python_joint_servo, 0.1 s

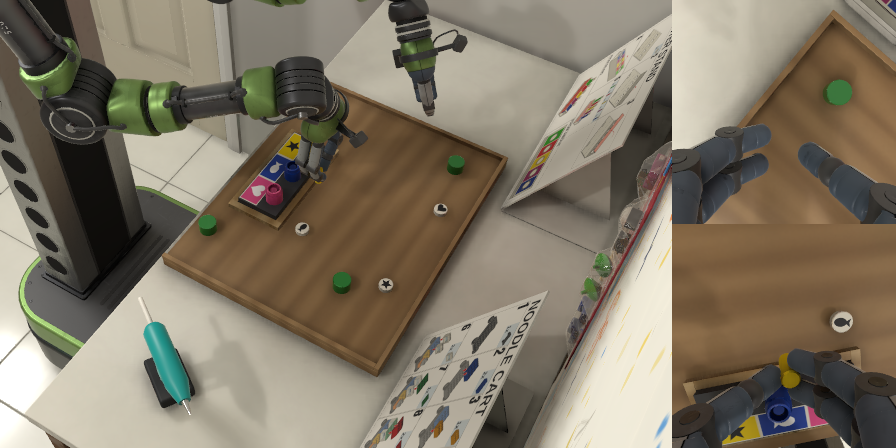R joints -26 13 94 30 -86 125, 499 36 114, 0 -7 -100, -9 -99 7, 3, tips 0 -9 146, 12 11 147, -12 10 147. L joints 8 9 101 30 -79 113, 593 259 134, 21 15 -97, 57 -83 0, 19, tips 0 19 146, 12 -18 147, -12 -18 146. Torso joints 697. Base. Camera 962 -787 1201, -28 54 -80, 87 50 3
right.servo_j([-0.458, 0.220, 1.641, 0.522, -1.504, 2.174])
right.gripper.move(0.003)
right.move_thumb(0.000, -0.009, 0.146)
right.move_index(0.012, 0.011, 0.147)
right.move_middle(-0.012, 0.010, 0.147)
left.servo_j([0.148, 0.149, 1.759, 0.521, -1.382, 1.968])
left.gripper.move(0.019)
left.move_thumb(0.000, 0.019, 0.146)
left.move_index(0.012, -0.018, 0.147)
left.move_middle(-0.012, -0.018, 0.146)
torso.move(0.697)
base.move(0.000, 0.000, 0.000)

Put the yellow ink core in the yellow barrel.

right.servo_j([-0.599, 0.198, 1.668, 0.484, -1.461, 2.266])
right.gripper.move(0.000)
right.move_thumb(0.000, -0.004, 0.144)
right.move_index(0.012, 0.005, 0.145)
right.move_middle(-0.012, 0.006, 0.146)
left.gripper.move(0.020)
left.move_index(0.012, -0.018, 0.146)
